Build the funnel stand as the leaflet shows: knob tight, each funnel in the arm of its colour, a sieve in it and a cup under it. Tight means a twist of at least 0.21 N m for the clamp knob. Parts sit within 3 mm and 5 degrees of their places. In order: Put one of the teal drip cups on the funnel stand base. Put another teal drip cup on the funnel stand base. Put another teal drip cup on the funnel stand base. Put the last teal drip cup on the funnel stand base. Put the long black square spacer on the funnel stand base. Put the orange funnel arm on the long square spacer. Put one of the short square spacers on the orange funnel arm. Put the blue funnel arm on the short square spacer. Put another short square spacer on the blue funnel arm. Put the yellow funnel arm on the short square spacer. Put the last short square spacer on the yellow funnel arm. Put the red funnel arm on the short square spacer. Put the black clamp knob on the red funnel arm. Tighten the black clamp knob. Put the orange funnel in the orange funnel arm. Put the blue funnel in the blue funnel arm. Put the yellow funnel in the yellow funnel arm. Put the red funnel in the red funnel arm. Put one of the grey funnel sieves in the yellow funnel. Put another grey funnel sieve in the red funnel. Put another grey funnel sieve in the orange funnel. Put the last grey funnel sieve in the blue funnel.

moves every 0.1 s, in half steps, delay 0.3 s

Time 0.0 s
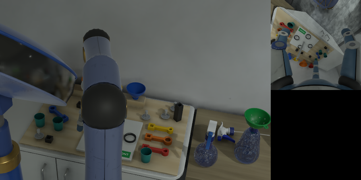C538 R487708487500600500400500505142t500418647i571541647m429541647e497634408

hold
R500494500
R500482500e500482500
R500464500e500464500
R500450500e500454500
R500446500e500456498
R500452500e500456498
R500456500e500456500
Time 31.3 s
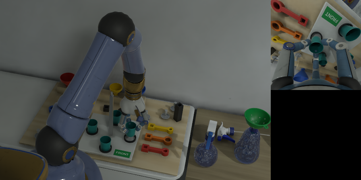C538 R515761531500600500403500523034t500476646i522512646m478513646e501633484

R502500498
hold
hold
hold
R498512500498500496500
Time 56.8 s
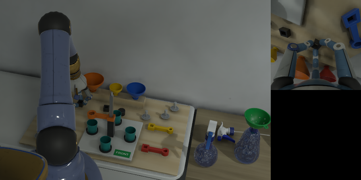C538 R463768573514598512407509536021t500483646i519509647m483509647e456647510

R538396439500578500500i482492491m518492491
R544396440498586500500t500511494i481491490m519491490
R550400442498590498500
R554404442498592498500
R560406442498590498500
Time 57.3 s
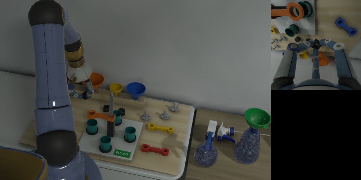C538 R472743557518598504439508579021t500484646i518510647m483509647e454630492

R566410441498584500500
R570422443498570500500
R566440446496552498500
R554466456496530498500t500510496i480492490m519492490
R539488467
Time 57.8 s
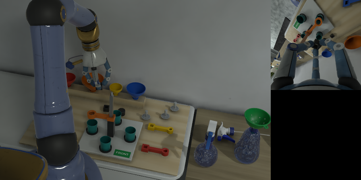C538 R485722543516598492504508600021t500484645i518510647m484509647e457622480

R521500483498504500500
hold
hold
R500498500
hold
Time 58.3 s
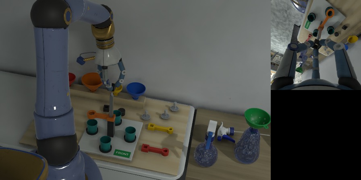C538 R495716534514598487522510597021t500484646i518510647m484509647e461619474

R500504500504500500500
R500510500506502502500
R500514498506502504500
R502518498504502504500
R500522500
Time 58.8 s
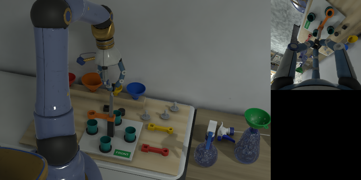C538 R495717534514598489523508597021t500484646i518510647m484509647e462619473

R500526500502500500500
R500526500
R500528500
R500532500t500510495i479493489m520493490
R500540500
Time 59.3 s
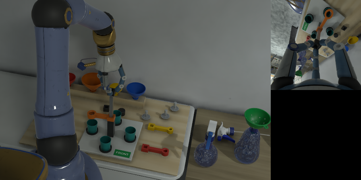C538 R495723534512599491523506597021t500484646i518510647m484509647e462619475

R500552500t500505498i484495493m515496494
R500564500i485495493
R500566500t500506497i483494492m516495492
R500560500t500508496i482494491m518494491
R500544500t500509495i480493490m520493490
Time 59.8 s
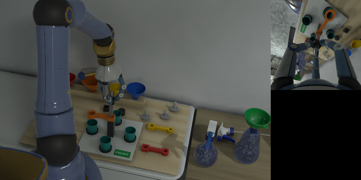C538 R495735534512599491523506597021t500484646i518510647m483510647e461623482

R500530498t500510495i479492489
R500514500
R500504500t500509496i480493490
hold
Rt500507497i482494491m517494492
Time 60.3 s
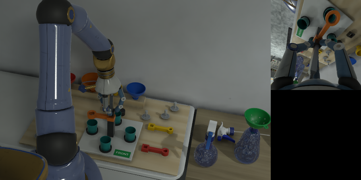C538 R495746534512599491523506597021t500485645i518510647m483510647e461627489

Rt500503499i488496495m511497496
Rt500501500i496499499m504499499
R500498500t500500499i501500500m500501500
R500496500t500499500i501501500m499500500
R500496500t500498499i501501499m499501499
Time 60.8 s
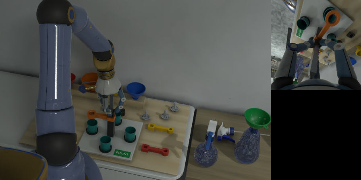C538 R495746534512599491523506597022t500484646i519511647m483510647e461627488

R500496500i501501499m499501499
R500494500t500494500i504503499m495503499
R498486496t500490501i506504500m493504500
R496476488i504503500
R485472461t500495501i502501500m497502500
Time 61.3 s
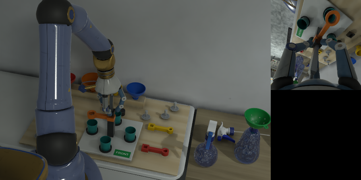C538 R495745534512599491523506597029t500480645i521512646m480511647e461626488

R472472439500498500500
R457474430500492502500t500499500
R444478438500484502500
R427490471500472504500
R414506511500462506500
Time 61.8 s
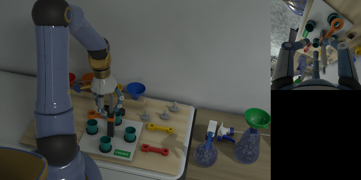C538 R490738524512599492521505598042t500472647i525515646m475515647e461619475

R408524549500450508500
R411538571502442508500e464526557
R417548583502436510500
R423556589502432512500
R433566589502434512500
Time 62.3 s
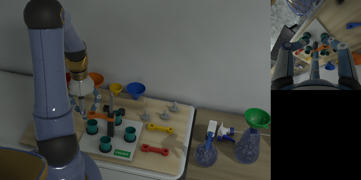C538 R469741528510599497484504599042t500471646i525515646m475515647e456620475

R439574586500440510500
R449580572500450508500
R460580556500462508500
R477566537502478506500
R487550520
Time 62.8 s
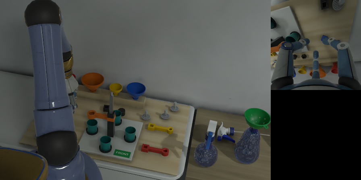C538 R452759550503600499435502576042t500471646i525515646m475515647e452634497

R496528506
hold
hold
hold
R500512502
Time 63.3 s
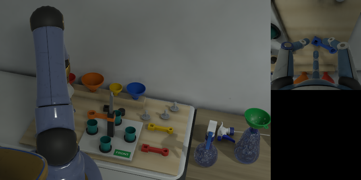C538 R448769555500600500428500569042t500471646i525515646m475515647e452643505

R500526502
R500530502502500500500
R502526500
R502514500
R500506500
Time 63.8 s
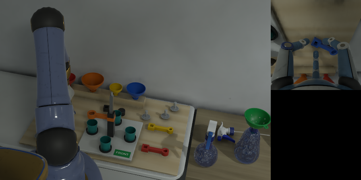C538 R448773555500600500428500570042t500471646i525515646m475515647e452644507

hold
hold
Rt500502500i498499500m503498500
Rt500508500i493496500m508496500
Rt500511500i490494500m511494500
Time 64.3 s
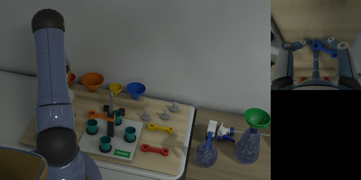C538 R448776555500600501428499570042t500471646i525515646m475515647e452646508

Rt500511500i490494500m510494500
Rt500502499i496498498m505497498
Rt500506496i488494493m513493492
Rt500513492i480490487m520489486
Rt500514492i479490488m521489487
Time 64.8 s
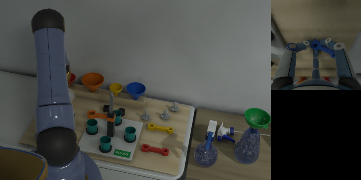C538 R448775555500600501428499570026t500480647i520510648m481510648e452646508

R502496500t500513493i480491489m520490489
R504486500
R510472500500504500500t500512494m520491489
R524452499500522500500
R540436500500544500500
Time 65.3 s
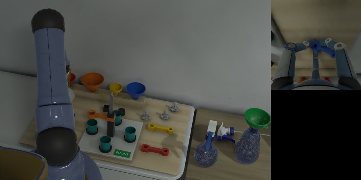C538 R448774556500600501428499570023t500482645i519509646m482509646e452645508

R548426496500566500500
R550422494500580500500
R546426490498586500500
R545430488498588500500
R543436488500586500500e489472464
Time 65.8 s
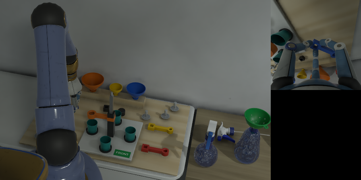C538 R458758555500600501464499593023t500482645i519509646m482509646e454636499

R541438488500586500500
R539440485500586500500
R539442483498586500500
R539442479498586500500
R541442480500588500500
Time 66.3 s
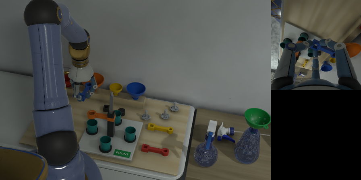C538 R469741551500600501541499591023t500482645i519509646m482509646e452628489

R543442476500586500500
R545440474498588500500
R551438468498588498500
R555440464500584498500
R560448458500572500500
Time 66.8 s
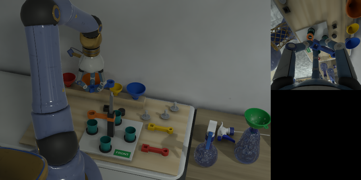C538 R480726545499600500593500536023t500482645i519509646m482509646e453622480

R560464458498558500500
R547490468498534500500
R531510481
R516512491i479491489m521492489
hold
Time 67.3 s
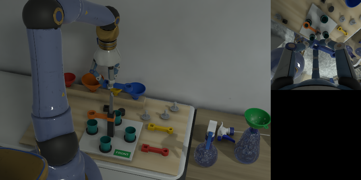C538 R494715535499600500598501479023t500482645i519509646m482509646e457618471

hold
hold
R500510504498502496500e485508513
R498520506498504494500
R498526506
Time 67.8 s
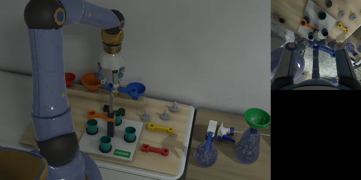C538 R496717534500600500598500479023t500482645i519509646m483510646e458618472

R500526502500502498500
R502526498
R500528500
R500530500
R500534500
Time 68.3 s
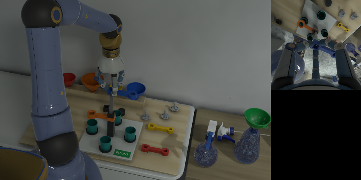C538 R496723535502600499597497477023t500482645i519509646m483510646e455620476

R500544502500500500500
R500556502
R500560500
R500558500t500511495i479492488
R500546500
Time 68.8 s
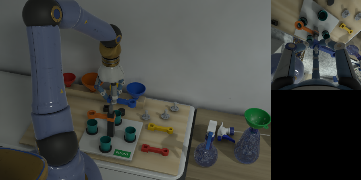C538 R495734535503600498597497477023t500482644i518510646m482510646e454624483

R500530500
R500514500
hold
hold
hold
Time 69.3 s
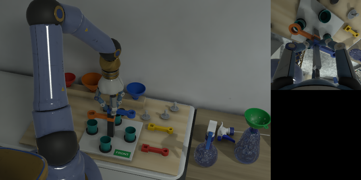C538 R495744535503600498597497476023t500482644i518510645m482510646e455628489

R500502500t500505498i489496495m511496495
Rt500501500i499500500m501500500
Rt500499500i501500500m499500500
R500498502t500498500i501501500m499501500
Rt500498500i501501500m499501500
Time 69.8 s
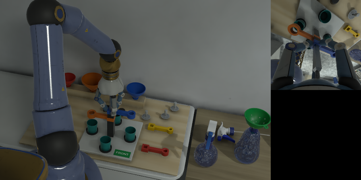C538 R495745535503600498597497477025t500481645i519510646m482510646e455628489

R500496500t500497500i502501500m498501500
R498486500i502501500m498501500
R490474502
R470470507t500497501i501501500m498502500
R446476510500498500500t500496501i501501500
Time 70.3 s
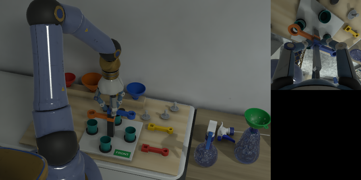C538 R495743535503600499597497477032t500478645i522512646m479512647e454627489

R428492505500486500500t500496501i501502500m498501500
R418508497500474502500
R408530486500454502500t500498501i501501501
R403548480500438502500
R401558476500428502500
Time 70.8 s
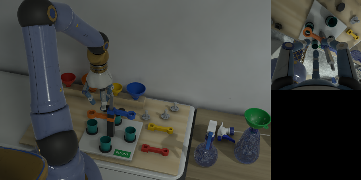C538 R481740536503600499599497486038t500473646i523514646m476514647e450625482

R401562474500422504500
R403566474500422504500
R407568474500428504500
R417566475500440504500
R429560477500454502500
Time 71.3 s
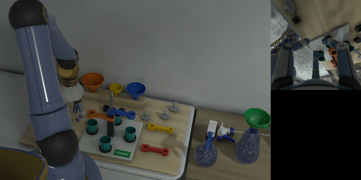C538 R456755531502600500588498547040t500472647i524514647m476514647e444626483

R449546484500474502500
R468532491500490502500
R486516495
hold
hold
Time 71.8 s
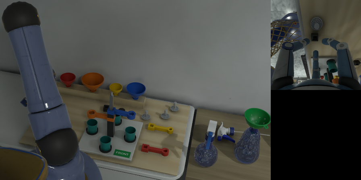C538 R440768526501600500567499574040t500472647i524514647m476514647e439632489

hold
R500512500500502500500
R498526500
R498530500500502500500
R498524498
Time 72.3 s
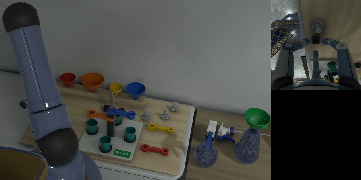C538 R439770526500600500567500574040t500472647i524514647m476514647e438634491

R498514498
hold
hold
hold
Rt500506500i494497500m505497500
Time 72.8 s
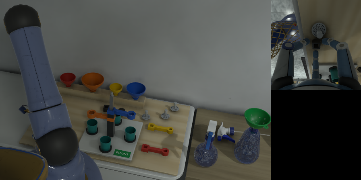C538 R438775526500600500568500573040t500472647i524514647m476514647e437637495

Rt500512500i490494500m510495500
Rt500513500i489493500m511494500
Rt500503499i496497498m504498499
Rt500505496i491493494m506496496
Rt500510493i485490490m511493492
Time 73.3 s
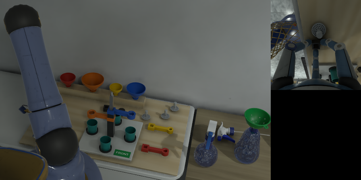C538 R438775526500600500568500573024t500480648i518511648m483510647e438637495

R502492502t500509496i489492494m508496495
R506478504m507498496
R518464513500484500500i491492495
R535450525500458500500e529472479
R549440530500436500500t500509496i490491494m508497497
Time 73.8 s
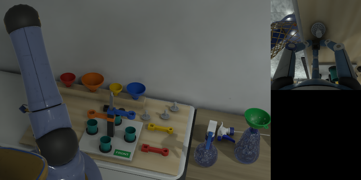C538 R438774526500600500568500573022t500480646i517511646m484508645e438637495

R553438526500420500500t500510495i488490493m509496496
R551438522500412500500t500511495i486489492m511495495
R547440518498408498500t500512494i486488491
R544444514498408498500m511494495
R542448510500408498500
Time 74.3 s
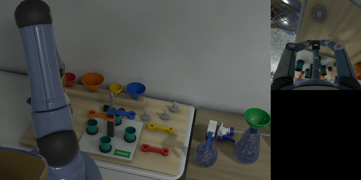C538 R449760531500600501525499597022t500480646i517511646m484509645e447629489

R542448508500408500500
R542448506498408500500
R542450506498408500500
R540452506500410498500
R540450504500408498500
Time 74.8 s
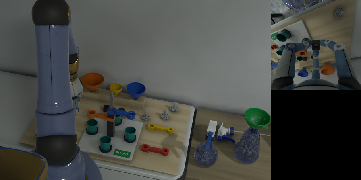C538 R461744534500600500438499579022t500480646i517510646m485508645e462621479

R542448502500408500500
R546448502498408500500
R548448502498408498500
R550446500500408498500
R556444498500408500500
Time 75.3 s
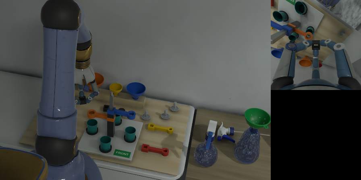C538 R472731535499600500400499508022t500480646i517510646m485508645e469618471

R564446496498414500500i486487491m510495495
R572450499498422498500
R566468499500444498500
R552494498500472500500
R530510499500492500500
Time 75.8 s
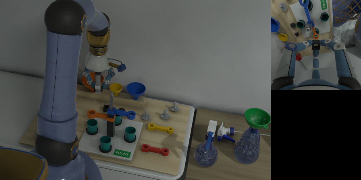C538 R488717534500600500424500436022t500480646i517510646m485508645e472616464

R512508502t500510496i489488493m508497497
R502502500t500508496i491489494m505499498
hold
Ri490490494
R500502500500500498500m504498498
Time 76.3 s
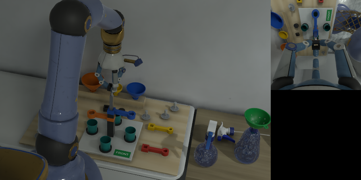C538 R495717534500600500432500426022t500480646i518510646m485509645e474617465

R502506502500502498500
R502510502498504498500
R502510502498504498500
R500512500500502498500
R500512500
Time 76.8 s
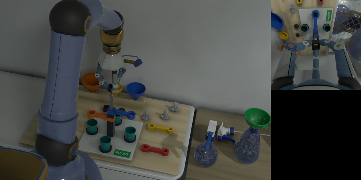C538 R496718534501600500431500427023t500480646i518509646m485509645e474617466

R500512500
R500512500
R500512500
R500512500m503498499
R500512500
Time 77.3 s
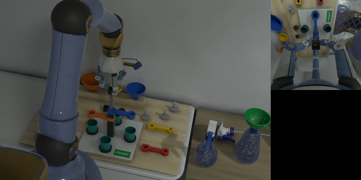C538 R496721534502600500431501428023t500480646i518509646m485509645e475617467

R500512500
R500512500
R500512500
R500512498e494502508
R500512498
